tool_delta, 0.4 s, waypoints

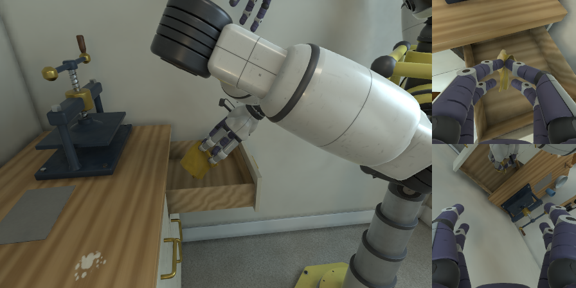R 87 -11 1030, -56 82 -9, -41 -37 -84, 202, tips 29 -117 235, 29 116 235, -29 116 235, -29 -116 235. L -32 483 880, -68 72 13, 19 1 98, 1, tips 29 14 235, 29 -12 236, -29 -34 235, -29 34 235. Camera 1350, -1 46 89, 100 1 0

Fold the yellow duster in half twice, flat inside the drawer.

R500500500500500500500t500500500i500500500m500500500r500500500 L500500499498472500499t500491497i500514494m500500500r500500500
